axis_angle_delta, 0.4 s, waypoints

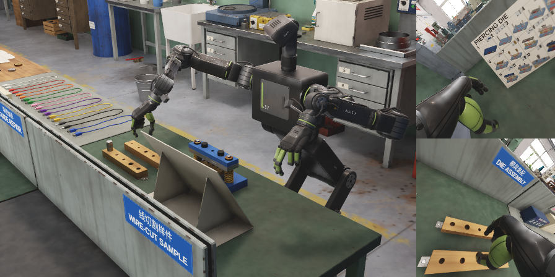R 561 -296 140, 0 1 -100, 92 -38 0, 26, tips 15 18 124, 15 76 125, 6 44 74, -10 40 66, -21 39 60. L 439 395 210, 0 0 -100, -100 -1 0, 68, tips 15 -5 124, 24 -88 126, 6 -89 125, -10 -40 66, -21 -39 59. Base. Camera 1504 1343 939, -56 -72 -41, -78 63 -3

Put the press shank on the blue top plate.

right position: 6.8 -14.1 -3.1; rotation: 0.00 -0.03 1.00 18.6; gripper: 2.6; thumb: 0.0 0.0 0.0; index: 0.0 0.0 0.0; middle: 0.0 0.0 0.0; ring: 0.0 0.0 0.0; little: 0.0 0.0 0.0
left position: 0.0 0.0 0.0; rotation: 0.83 0.55 0.02 0.1; gripper: 6.8; thumb: 0.0 0.1 0.0; index: 0.0 -0.1 0.0; middle: 0.0 0.0 0.0; ring: 0.0 0.0 0.0; little: 0.0 0.0 0.0
base: 0.0 0.0 0.0
